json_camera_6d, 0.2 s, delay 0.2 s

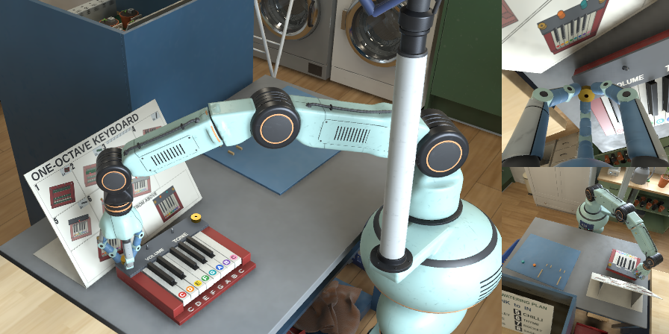R -289 210 1525, -1 81 59, 99 7 -8, 19, tips 0 -16 146, 16 9 146, -15 9 146. Base. Camera 1140, 1 -81 -59
{"arm": {"position": [-0.289, 0.210, 1.525], "rotation": [0.106, -0.584, 0.805, 0.994, 0.075, -0.077], "gripper": 0.019, "thumb": [0.000, -0.016, 0.146], "index": [0.016, 0.009, 0.146], "middle": [-0.015, 0.009, 0.146]}, "base": [0.000, 0.000, 0.000]}

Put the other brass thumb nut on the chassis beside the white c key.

{"arm": {"position": [-0.290, 0.216, 1.529], "rotation": [0.106, -0.583, 0.805, 0.994, 0.075, -0.077], "gripper": 0.004, "thumb": [0.000, -0.002, 0.139], "index": [-0.003, 0.000, 0.135], "middle": [0.004, -0.003, 0.134]}, "base": [0.000, 0.000, 0.000]}
